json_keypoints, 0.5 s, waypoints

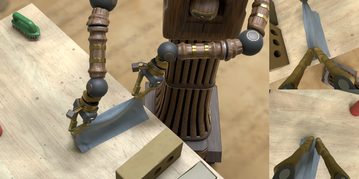R 630 -477 103, 32 -42 -85, -80 -60 0, 2. L 480 -258 129, 34 -49 -80, -82 -57 0, 1. Camera 1375 -229 1422, -58 -2 -82, -5 100 1
{"right": {"points": [590.9, -426.6, 204.5, 638.5, -470.4, 102.8, 620.7, -483.9, 102.7]}, "left": {"points": [439.1, -199.7, 225.1, 471.6, -264.5, 128.8, 489.0, -252.4, 128.9]}}

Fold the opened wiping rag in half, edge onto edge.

{"right": {"points": [585.9, -436.3, 250.0, 615.2, -485.5, 144.0, 595.4, -492.6, 143.9]}, "left": {"points": [476.3, -188.2, 269.4, 507.7, -245.5, 168.3, 526.1, -239.0, 172.3]}}
